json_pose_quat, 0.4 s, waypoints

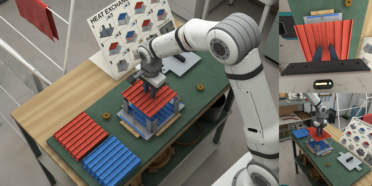R 564 7 1000, 1 1 -100, 100 8 1, 23. Base. Camera -12 539 2047, 46 -38 -80, -65 -76 -1
{"arm": {"position": [0.564, 0.007, 1.000], "rotation": [0.000, -0.678, -0.735, -0.005], "gripper": 0.023}, "base": [0.000, 0.000, 0.000]}

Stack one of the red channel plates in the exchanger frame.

{"arm": {"position": [0.561, 0.000, 0.999], "rotation": [-0.001, -0.678, -0.735, -0.003], "gripper": 0.013}}
